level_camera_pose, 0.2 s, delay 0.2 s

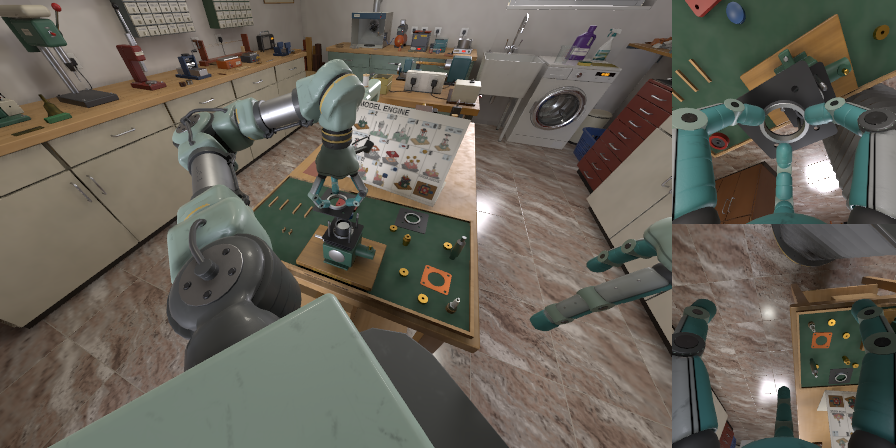R 308 246 101, 0 100 0, -52 0 85, 142, tips 0 -82 147, 71 41 147, -71 41 147. L 2 348 431, 0 100 1, 92 0 -39, 44, tips 0 31 134, 26 -14 133, -26 -14 133. Base. Head 59 45. Camera 538, 0 70 71, 100 0 0
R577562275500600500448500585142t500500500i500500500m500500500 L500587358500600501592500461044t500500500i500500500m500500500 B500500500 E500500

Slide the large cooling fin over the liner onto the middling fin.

L505589350500600500592500461029t500495498i491505496m510505495
